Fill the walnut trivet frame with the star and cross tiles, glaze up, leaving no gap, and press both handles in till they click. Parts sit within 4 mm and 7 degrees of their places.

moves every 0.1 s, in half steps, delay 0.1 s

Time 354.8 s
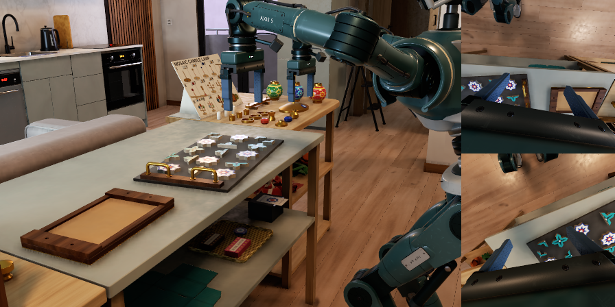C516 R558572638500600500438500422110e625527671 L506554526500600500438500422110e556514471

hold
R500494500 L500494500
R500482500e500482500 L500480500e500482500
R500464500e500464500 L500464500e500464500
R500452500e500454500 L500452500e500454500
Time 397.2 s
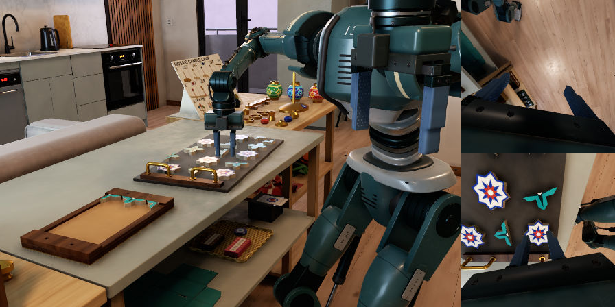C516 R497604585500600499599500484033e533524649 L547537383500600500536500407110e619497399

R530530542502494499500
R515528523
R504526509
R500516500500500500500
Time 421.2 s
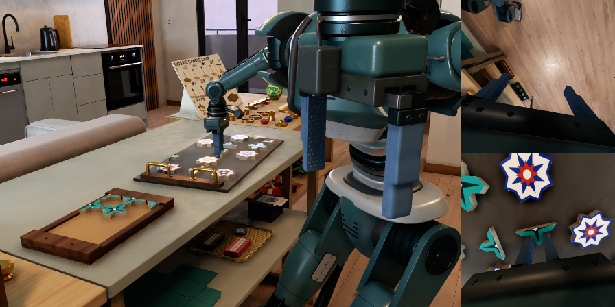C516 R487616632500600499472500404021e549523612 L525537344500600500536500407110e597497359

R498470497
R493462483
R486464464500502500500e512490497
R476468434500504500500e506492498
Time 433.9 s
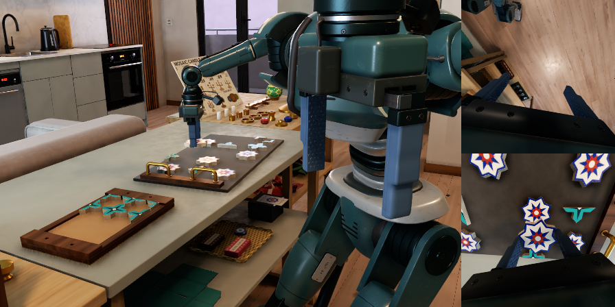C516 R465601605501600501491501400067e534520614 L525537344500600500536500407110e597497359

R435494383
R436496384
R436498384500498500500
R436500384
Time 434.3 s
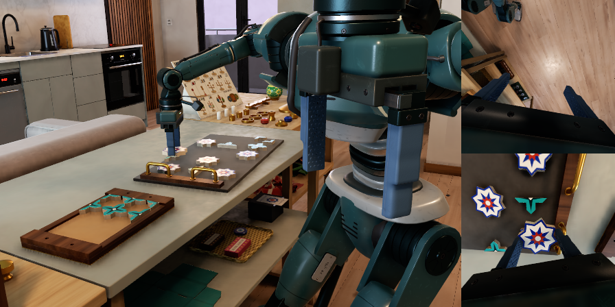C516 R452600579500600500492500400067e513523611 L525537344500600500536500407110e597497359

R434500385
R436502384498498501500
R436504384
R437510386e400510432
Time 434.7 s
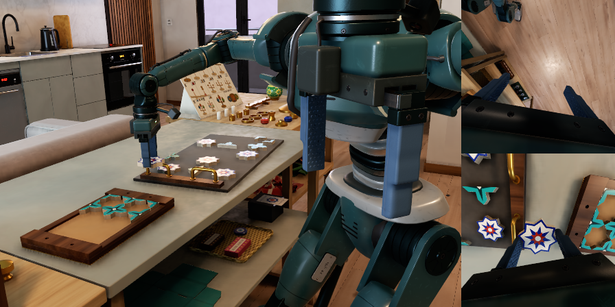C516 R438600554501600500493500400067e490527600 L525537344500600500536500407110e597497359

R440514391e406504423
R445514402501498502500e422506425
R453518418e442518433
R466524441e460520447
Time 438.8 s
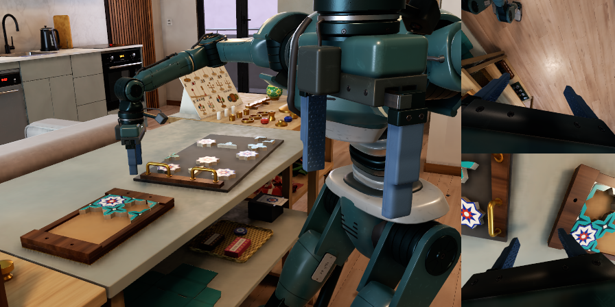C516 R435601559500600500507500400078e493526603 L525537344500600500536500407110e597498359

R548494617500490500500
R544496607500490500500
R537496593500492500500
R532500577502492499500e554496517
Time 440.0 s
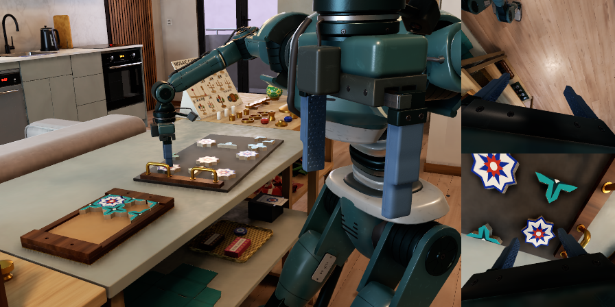C516 R449611593500600500520500402078e514523611 L525537344500600500536500407110e597498360

hold
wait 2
R502508499
R502518499497502499500
R500522500
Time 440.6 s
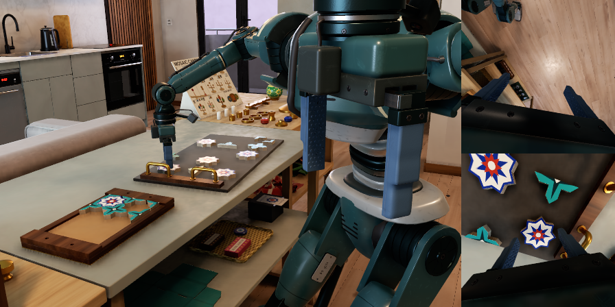C516 R449613592501600500520499402078e513523611 L525537344500600500536500407110e597498360

R500522500500500500500
R502514499
hold
hold
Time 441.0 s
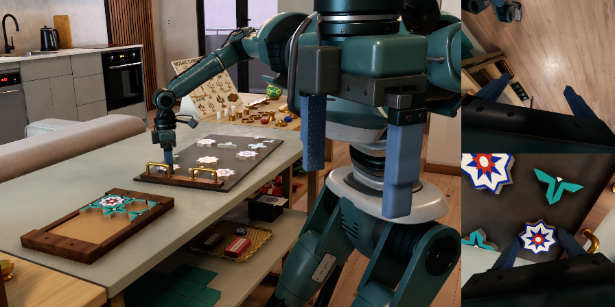C516 R449616592501600500520499402078e512524611 L525537344500600500536500407110e597498360

R500500500500500500482
hold
hold
hold
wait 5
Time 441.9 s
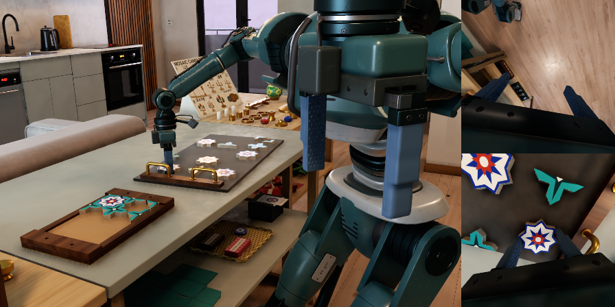C516 R449616592501600500520499402067e512524611 L525537344500600500536500407110e597498360

hold
R499484498500500500504
R499466498
R499446496500502500500
R498432489500506500500
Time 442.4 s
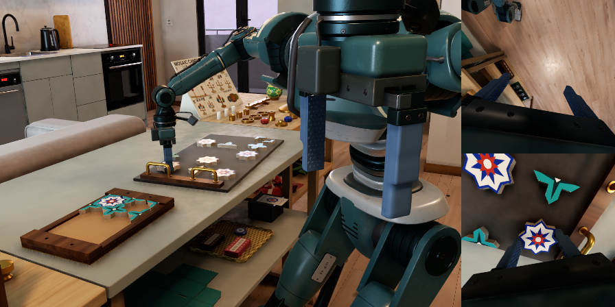C516 R449611592500600500520499402067e515523611 L525537344500600500536500407110e597498360

R496436479500506500500
R495450467500506500500
R493472449500506500500
R490490427500506500500
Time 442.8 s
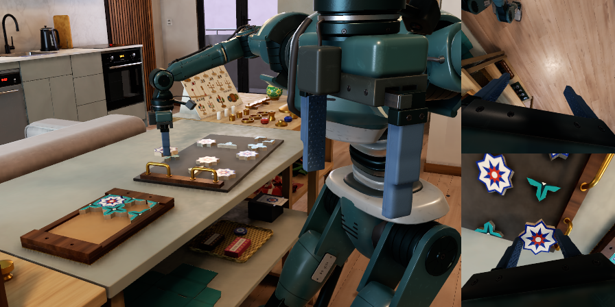C516 R448599587500600500515500401067e515522612 L525537344500600500536500407110e597498360

R486498406500506500500
R484498388500508500500
R485498378500510500500
R483498377498510501500
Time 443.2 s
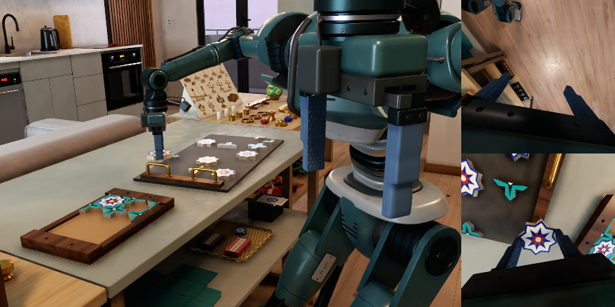C516 R446598565500600500509500400067e502525607 L525537344500600500536500407110e597498360

R483502377497510499500e416510457
R485504378500510500500e410504447
R484510381500510500500e413508437
R483516387498510501500e420512433
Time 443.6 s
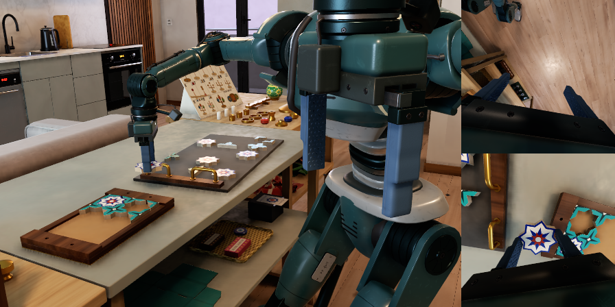C516 R442599539500600500502500400067e484527596 L525537344500600500536500407110e597498360

R487524401498508501500e433514434
R489526418498508501500e448516443
R493534442498506501500
R496538464500504500500
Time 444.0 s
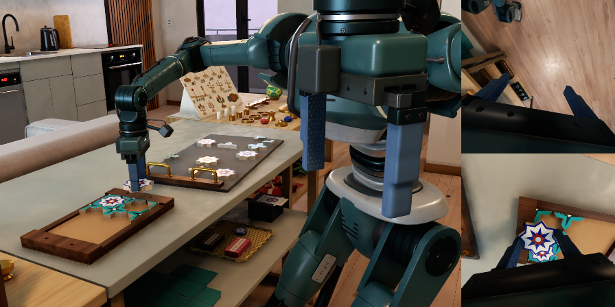C516 R440604518500600500495500400067e472530583 L525537344500600500536500407110e597498360

R497532485
R499522496
R500512500
hold
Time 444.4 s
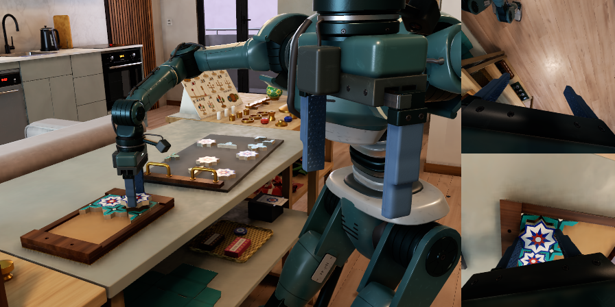C516 R440610515500600500494500400067e470532580 L525537344500600500536500407110e597498360

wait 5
R500500500
R501502502
R503506501
R502508499
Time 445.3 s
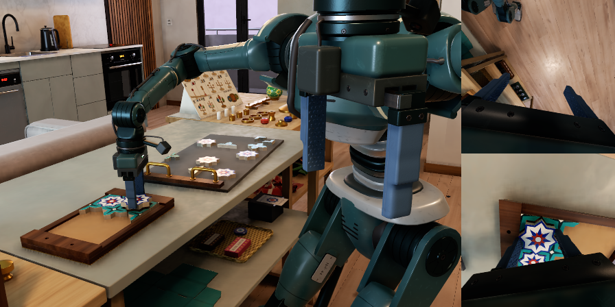C516 R440611516500600500494500400067e470533580 L525537344500600500536500407110e597498360

R500508500
R500506500
R500504500
R500502500
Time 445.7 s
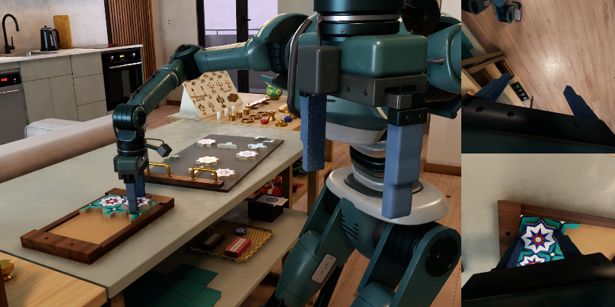C516 R440612515500600500494500400067e470533580 L525537344500600500536500407110e597498360

R500502500
hold
hold
hold
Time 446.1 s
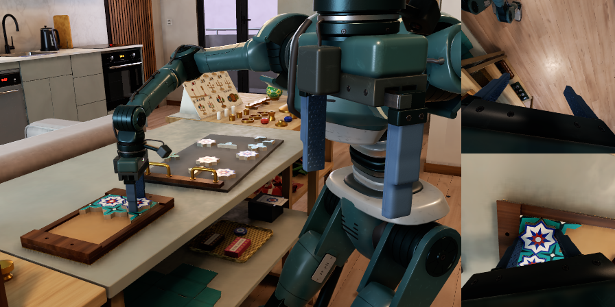C516 R440613515500600500494500400067e470533580 L525537344500600500536500407110e597498360

R500500500500500500514
hold
hold
hold
hold
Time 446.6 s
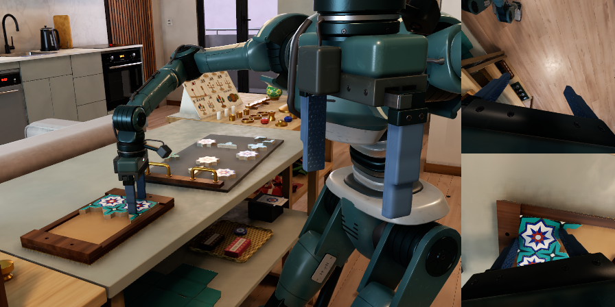C516 R440613515500600500494500400081e470533580 L525537344500600500536500407110e597498360

hold
R500484500
R501468504500500500460
R502464525500502500460
R505468552500504500460
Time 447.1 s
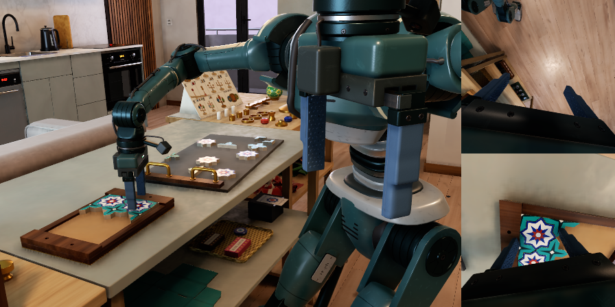C516 R440608516500600500494500400073e472531583 L525537344500600500536500407110e597498360

R510472584500508500465
R514476608500508500500
R517482623499508498500
R515486629500510500500
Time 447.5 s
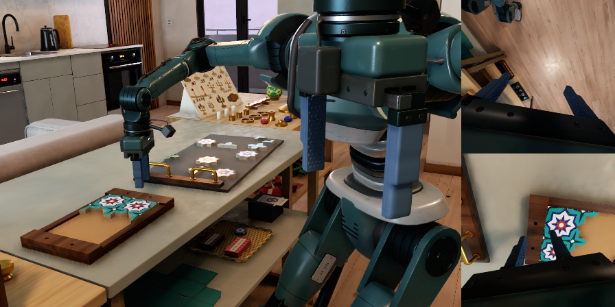C516 R442603536500600500489500401037e486528598 L525537344500600500536500407110e597498360

R515492632500510500500
R518494632502510499500
R516496633502510499500
R516498633502510499500
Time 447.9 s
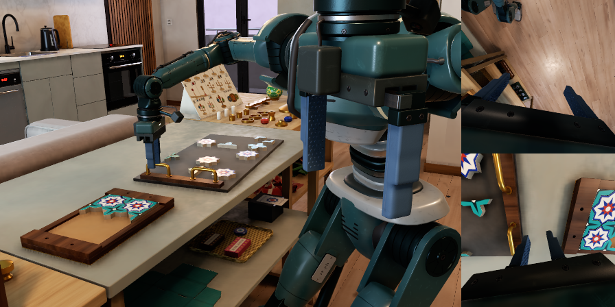C516 R445601565500600499481500402033e506525609 L525537344500600500536500407110e597498360

R515500632500510500500
R515504632500510500500
R515508632503508501500
R516512626502508499500e534498509
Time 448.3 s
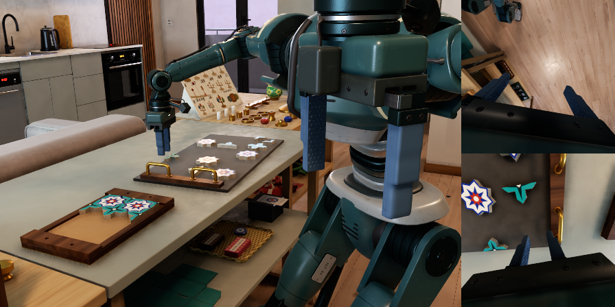C516 R448601593500600499474499403033e518522612 L525537344500600500536500407110e597498360

R514516613500508500500e522502505
R512520598501508502500e507504503
R511528574503506501500
R507530551502504499500
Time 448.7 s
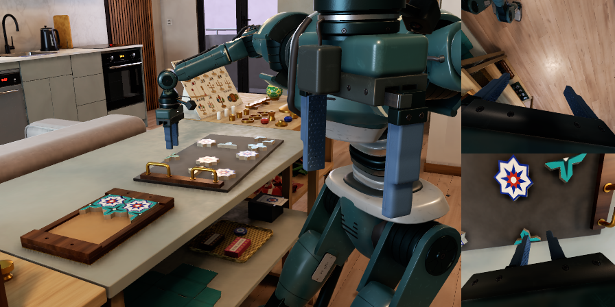C516 R451605617500600499469499405033e520522613 L525537344500600500536500407110e597498359

R503530527
R500524507
R500514500
R500504500
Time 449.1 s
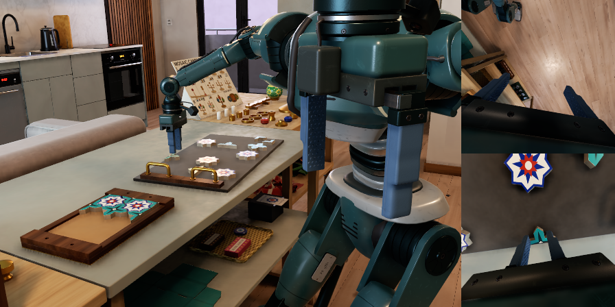C516 R451611622501600500468500405033e518523612 L525537344500600500536500407110e597498360

hold
hold
hold
R499508498
R497516499500502500500
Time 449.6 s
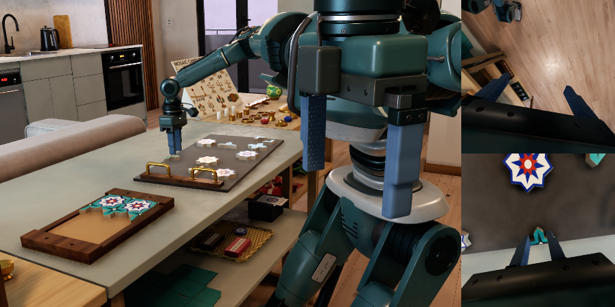C516 R451612621500600500467500405033e517523612 L525537344500600500536500407110e597498359

R497522499
R500522500
R501514502
R500504500
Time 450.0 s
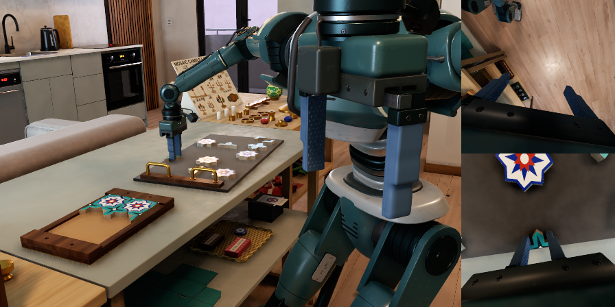C516 R451616622501600500467500406033e515523612 L525537344500600500536500407110e597498359

hold
R500500500500500500482
R500500500
hold
hold
